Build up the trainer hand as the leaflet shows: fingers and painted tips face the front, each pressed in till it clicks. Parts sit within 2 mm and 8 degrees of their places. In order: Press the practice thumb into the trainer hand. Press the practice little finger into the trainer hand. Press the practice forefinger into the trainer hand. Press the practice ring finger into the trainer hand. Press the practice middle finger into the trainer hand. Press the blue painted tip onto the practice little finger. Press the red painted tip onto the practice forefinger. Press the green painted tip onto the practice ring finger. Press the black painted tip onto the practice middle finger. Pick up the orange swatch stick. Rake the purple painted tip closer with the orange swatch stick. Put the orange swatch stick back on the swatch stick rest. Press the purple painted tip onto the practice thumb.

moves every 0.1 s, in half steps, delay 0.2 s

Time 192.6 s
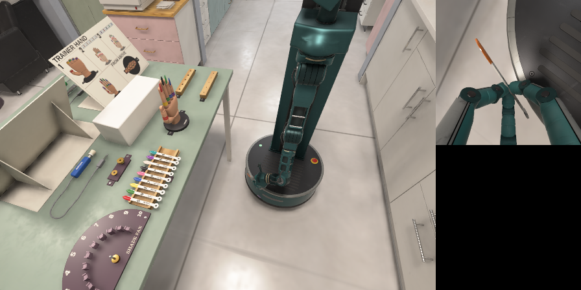C552 R539821416471591528590537475000t500493652i509505653m494503652e582719430

hold
hold
hold
hold
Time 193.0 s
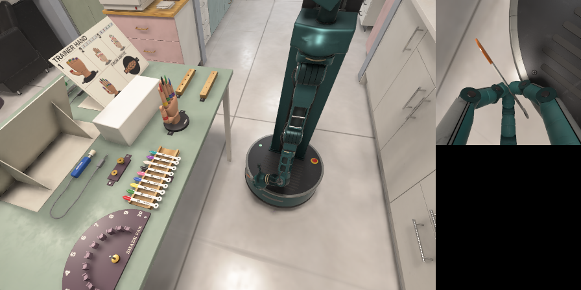C552 R538821416471591528590537475000t500493652i509505653m494503652e582719429

R500498500
R500492500e500492500
R500482500e500482498
R500474500e500472498
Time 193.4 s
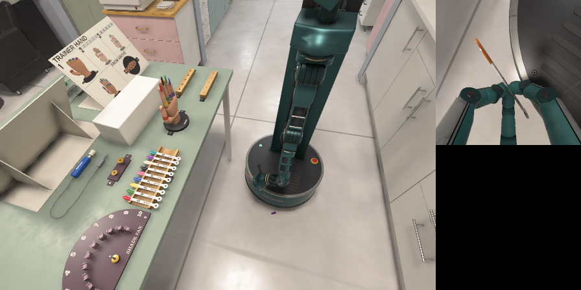C552 R538820416471591528590537475000t500493652i509505653m494503652e582719430

R500466500e500464498
R500456500e502460506
R500448500e505460518
R500450502e503462514
